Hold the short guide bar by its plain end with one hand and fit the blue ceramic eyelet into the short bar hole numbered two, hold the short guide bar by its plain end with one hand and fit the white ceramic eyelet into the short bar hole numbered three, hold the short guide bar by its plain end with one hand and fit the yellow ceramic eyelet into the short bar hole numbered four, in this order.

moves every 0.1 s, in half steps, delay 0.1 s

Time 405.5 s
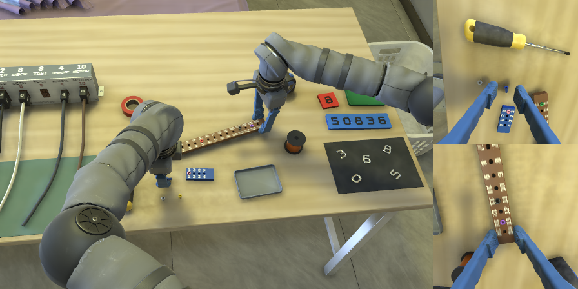C557 R540730418501600500464501593029e614655381 L477725374498600509492491599030e465621294

R502516500 L501526506484470500500
R500508500 L500520502490484501500
R500504502502500500516
hold
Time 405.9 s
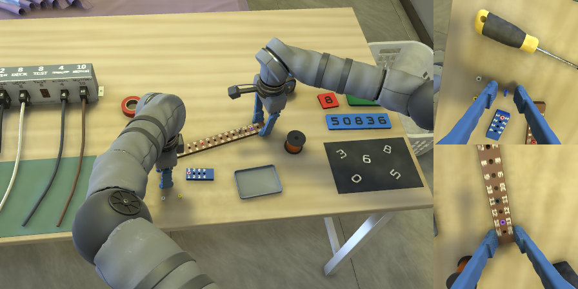C557 R541732418500600500464500593029e615657381 L477729375497600499475500597030e472625301

hold
L500500500
hold
hold
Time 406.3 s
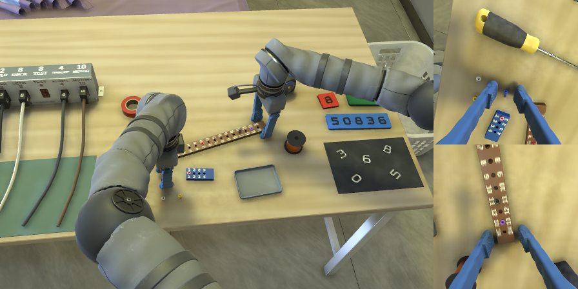C557 R541733418501600501464500593045e614657381 L477730375497600499475500597030e472626302

L500504500500500500487
L498508502500502500500
L498514502
L498516502500504500500
L500518502
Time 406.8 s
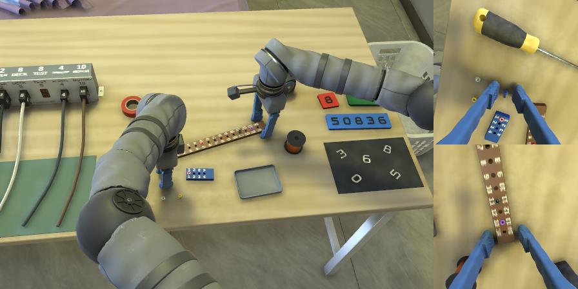C557 R541733418501600501464500593045e614657381 L477730375497600499475500597017e473626302

L500516502
L500512500
L500508500
hold
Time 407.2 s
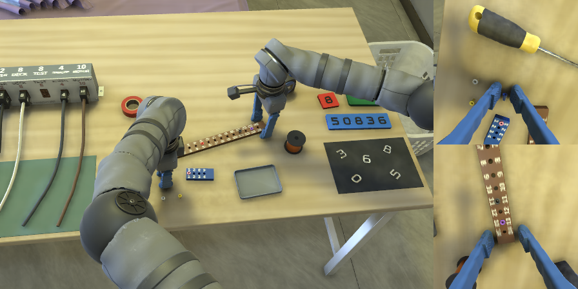C557 R541733418501600501464500593045e614657381 L477733375497600499477500597017e473628303

hold
L500502500500500500491
hold
hold
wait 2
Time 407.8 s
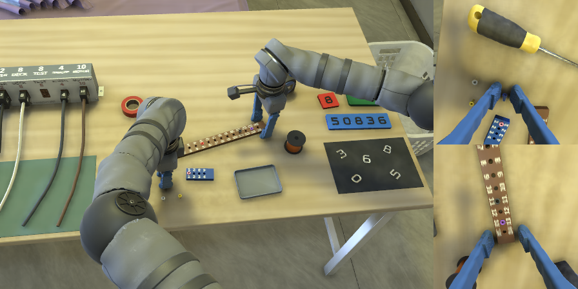C557 R541733418501600501464500593045e614657381 L477733375497600499477500597013e473629303

hold
L500500500500500500497
hold
hold
